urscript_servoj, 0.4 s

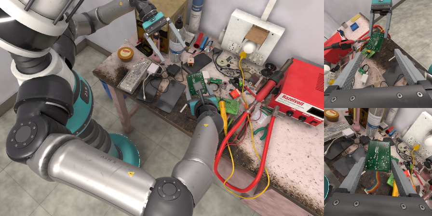R joints 104 39 -125 101 -14 21 -97, 447 27 932, 15 83 -54, 97 -3 22, 61. L joints 4 51 13 126 -83 71 -52, 378 165 995, 44 -77 -47, -89 -31 -32, 80. Torso joints 193. Camera 239 -378 1563, 9 49 -87, 99 -17 1
servoj([1.8069, 0.6891, -2.1791, 1.7579, -0.2444, 0.3606, -1.6896]) # right
rq_move(60) # right
servoj([0.0723, 0.8967, 0.2326, 2.1946, -1.4418, 1.2444, -0.9064]) # left
rq_move(0) # left
set_torso([0.193])

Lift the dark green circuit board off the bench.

servoj([1.7474, 0.7003, -2.0646, 1.5309, -0.2738, 0.7704, -1.8557]) # right
rq_move(91) # right
servoj([0.4722, 0.8634, -0.1752, 2.0789, -1.5282, 1.2857, -0.8232]) # left
